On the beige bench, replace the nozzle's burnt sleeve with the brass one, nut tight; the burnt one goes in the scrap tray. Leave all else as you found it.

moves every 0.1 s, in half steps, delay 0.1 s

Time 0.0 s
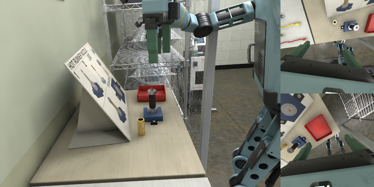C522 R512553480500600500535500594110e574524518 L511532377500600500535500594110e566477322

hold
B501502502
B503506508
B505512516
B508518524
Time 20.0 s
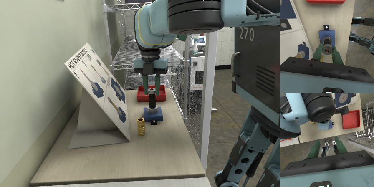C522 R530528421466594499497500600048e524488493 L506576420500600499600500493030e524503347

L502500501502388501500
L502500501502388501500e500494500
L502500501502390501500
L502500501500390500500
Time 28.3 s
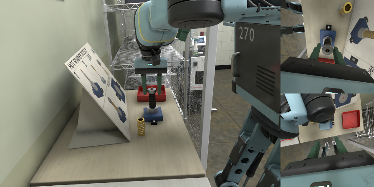C522 R530528421466594499497500600048e524488493 L506575420500600500400500509041e524500348

hold
hold
L500500500498546499500e501496503
L500500500498594499500
L500500500500610500500
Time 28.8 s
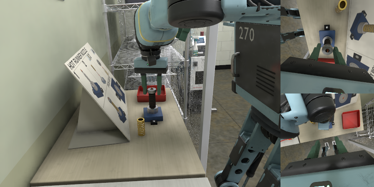C522 R530528421466594499497500600048e524488493 L506575420500600500414500552041e524500348

L501500498500610500500e499504497
L500500500500612500500
L500500500500612500500
L500500500500610500500e500502500
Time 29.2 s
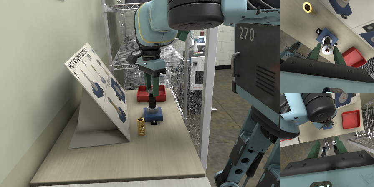C522 R530528421466594499497500600048e524488493 L506575420500600500471500596041e524502347

L500500500500610500500
L500500500499610502500
L500502500497610501500e500502500
L500500500498612499500
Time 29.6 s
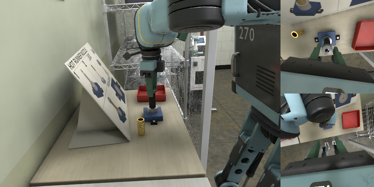C522 R530528421466594499497500600048e524488493 L506575420500600500560500580041e524502347

L500500500500612500500
L500500500500612500500e501500498
L500500500500610500500
L500498500500610500500
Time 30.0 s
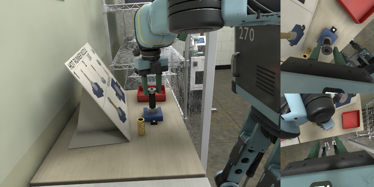C522 R530528421466594499497500600048e524488493 L506575420500600500598500520041e524503347

L500500500498612499500e500502500
L500500500499612502500
L500500500499610502500
L500500500500610500500e500500500
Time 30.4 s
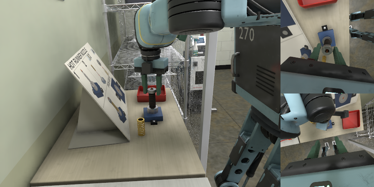C522 R530528421466594499497500600048e524488493 L506575420500600500574500433041e524504347

L500500500500612500500
L500500500500612500500
L500502500498610499500e499500502
L500500500500610500500
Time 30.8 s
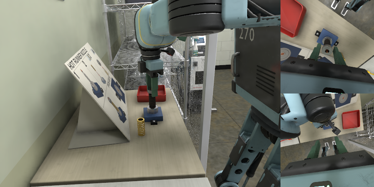C522 R530528421466594499497500600048e524488493 L506575420500600500510500400041e524504347

L500500500500604500500
L500500500500566500500
hold
hold
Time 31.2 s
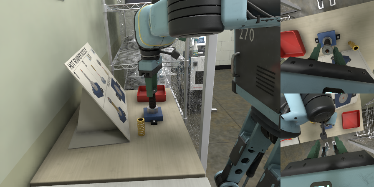C522 R530528421466594499497500600048e524488493 L506575420500600500461500408041e524505347

L500500500499500502460
hold
hold
hold
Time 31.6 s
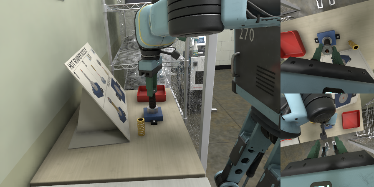C522 R530528421466594499497500600048e524488493 L506575420500600499461499408030e524504347

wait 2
L499500502501452498500e502494501
L499500502503406499500
L499500502502390501500
L500500500502390501500e500498500
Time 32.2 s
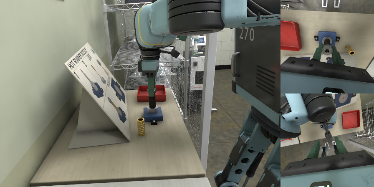C522 R530528421466594499497500600048e524488493 L506575420500600499515500401030e524504347

L500500500502390501500
L500500500502388501500e500496500
L500500500502388501500
L500500500502388501500e498496499
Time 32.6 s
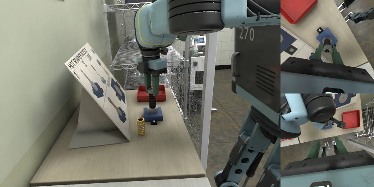C522 R530528421466594499497500600048e524488493 L506575420500600499583499445030e524503347

L500500500502390501500
L500500500502390501500
L500500500502388501500e501494498
L500500500502388501500
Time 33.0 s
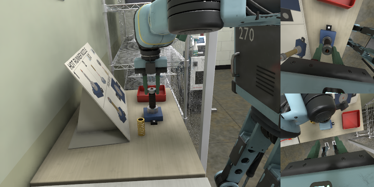C522 R530528421466594499497500600048e524488493 L506575420501600500597499525030e524503347

L500500500502390501500
L502500501501390503500e500494500
L502500501499388502500
L502500501500388500500
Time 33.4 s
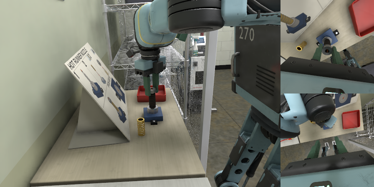C522 R530528421466594499497500600048e524488493 L505575420500600500556500583030e524502347

L502500501500390500500e500494500
L502500501500390500500
L502500501500388500500
L502500501500388500500e501492503
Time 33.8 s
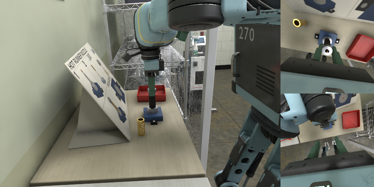C522 R530528421466594499497500600048e524488493 L505575420500600500466500594030e524501347

L502500501502390501500
L502500501502390501500
L502500501500388500500e501494503
L502500501502396501500
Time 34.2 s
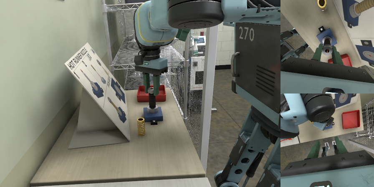C522 R530528421466594499497500600048e524488493 L506575420500600500412500547030e524500348

L501500503502436501500
L501500503500476500511
hold
hold
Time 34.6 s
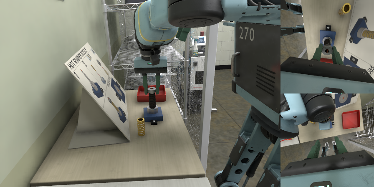C522 R530528421466594499497500600048e524488493 L506575420500600500400500509041e524500348

hold
hold
hold
L500500500500544500500
L500500500500588500500e499500497
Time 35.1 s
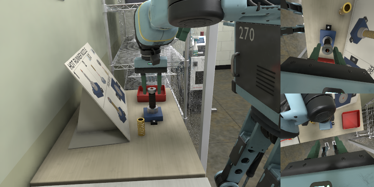C522 R530528421466594499497500600048e524488493 L506575420500600500401500514041e524500348

L500500500500606500500
L500500500500606500500
L500500500500606500500e501502498
L498500499500606500500
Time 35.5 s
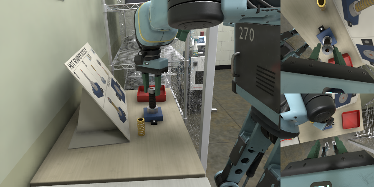C522 R530528421466594499497500600048e524488493 L506575420500600500448500585041e524501347

L500500500499606502500
L500502500500604500500
L500500500498604499500e500500500
L500500500500606500500
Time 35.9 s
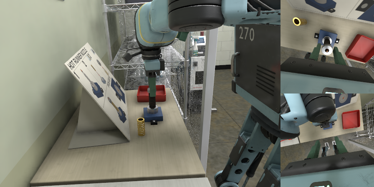C522 R530528421466594499497500600048e524488493 L506575420500600500514500599041e524502347

L500498500500606500500
L501500498500606500500e500502500
L500500500499606502500
L500500500499606502500
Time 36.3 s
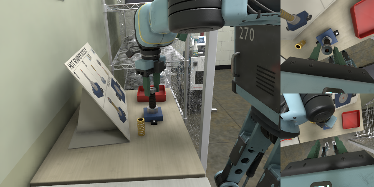C522 R530528421466594499497500600048e524488493 L506575420500600500581500559041e524502347

L500502500498606499500e499502502
L500500500498606499500
L499500502500606500500
L500500500500606500500e500500500
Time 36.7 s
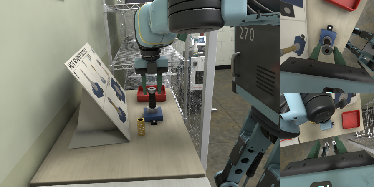C522 R530528421466594499497500600048e524488493 L506575420500600500599500483041e524503347

L500500500500604500500
L500500500500606500500
L500500500500606500500e500500500
L500500500500606500500
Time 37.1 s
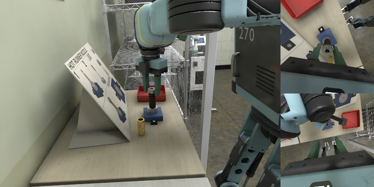C522 R530528421466594499497500600048e524488493 L506575420500600500557500418041e524504347

L500500500499606502500
L500502500500598500500
L500500500500560500500e500496500
L500500500500522500500
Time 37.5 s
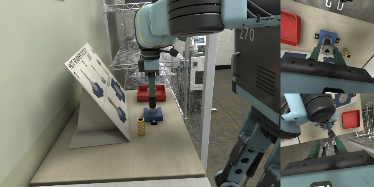C522 R530528421466594499497500600048e524488493 L506575420500600500488500401041e524504347

hold
L500500500500500500460
hold
hold
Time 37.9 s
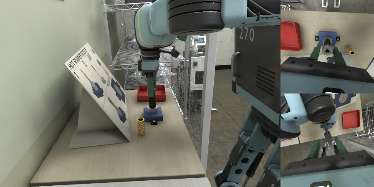C522 R530528421466594499497500600048e524488493 L506575420500600500483500401032e524503347

hold
hold
hold
L502500501500454500500
L502500501500410500500
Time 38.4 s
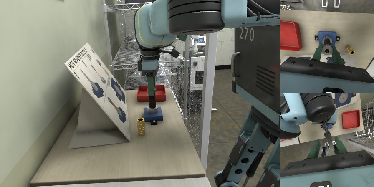C522 R530528421466594499497500600048e524488493 L506575420500600500497500400031e524504347

L502500501500396500500e500498500
L500500500502396501500
L500500500502394501500e500496500
L500500500500394500500
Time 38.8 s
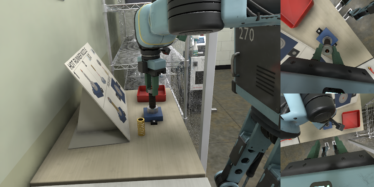C522 R530528421466594499497500600048e524488493 L506575420500600500569500427031e524503347

L500500500500394500500
L502500501502394501500e500496500
L502500501502394501500
L502500501502394501500
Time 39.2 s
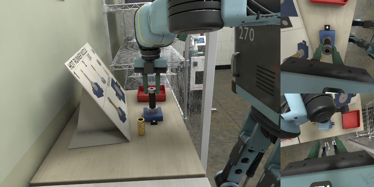C522 R530528421466594499497500600048e524488493 L506575420500600500600500498031e524503347

L502500501502394501500e500494500
L502500501502394501500
L502498501500394500500
L502498501500394500500e500494500
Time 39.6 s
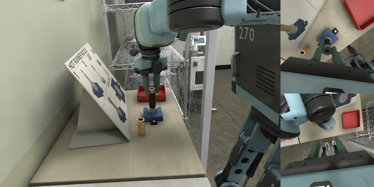C522 R530528421466594499497500600048e524488493 L505575420500600500571500570031e524502347

L502496501502396501500
L502496501502396501500
L502496501500394500500e502492501
L502494501501394498500
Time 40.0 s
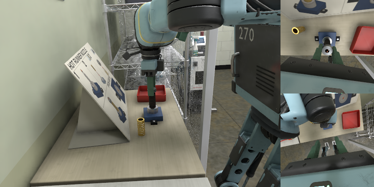C522 R530528421466594499497500600048e524488493 L505575420500600500500500600031e524501347

L502494501503394499500
L502492501502394501500e500488500
L502492501502394501500e501484503
L502490501502394501500e500488500
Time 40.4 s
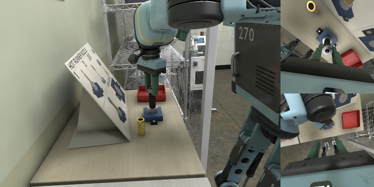C522 R530528421466594499497500600048e524488493 L506575420500600500429500570031e524500348

L502490501502394501500e500490500
L502498501501402498500e500494500
L500500500500438500500
hold
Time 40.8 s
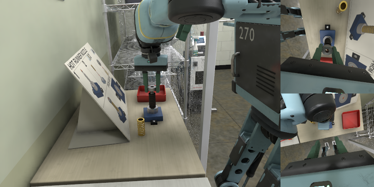C522 R530528421466594499497500600048e524488493 L506573420500600500401500511031e524498348

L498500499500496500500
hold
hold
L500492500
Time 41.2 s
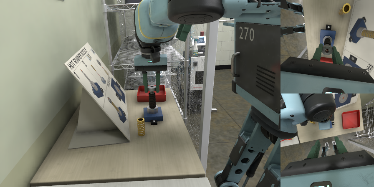C522 R530528421466594499497500600048e524488493 L506573420500600500400500509031e524498348

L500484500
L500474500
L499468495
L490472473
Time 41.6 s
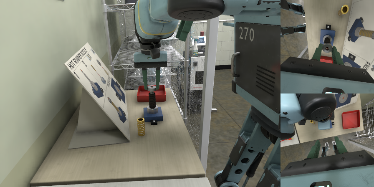C522 R530528421466594499497500600048e524488493 L505568419500600500400500510032e524495347

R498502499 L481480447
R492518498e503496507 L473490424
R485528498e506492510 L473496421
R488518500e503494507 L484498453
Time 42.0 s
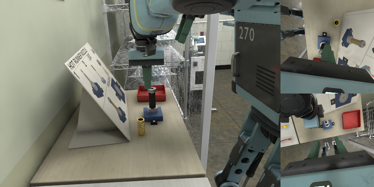C522 R528531420466594499497500600048e525487494 L500565405500600500400500509000e525494334

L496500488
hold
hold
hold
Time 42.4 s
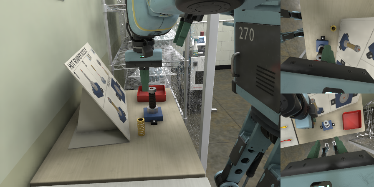C522 R528532421466594499497500600048e525487495 L500565404500600500400500510000e525494333

hold
L503500507500506500540
L505500515500514500540
L508500526500524500540
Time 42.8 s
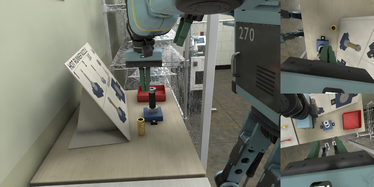C522 R528532420466594499497500600048e525487494 L500565405500600500401500514018e525494334

L513500533500532500528
L513500536500536500500
L512500538500536500500
L511500537500536500500
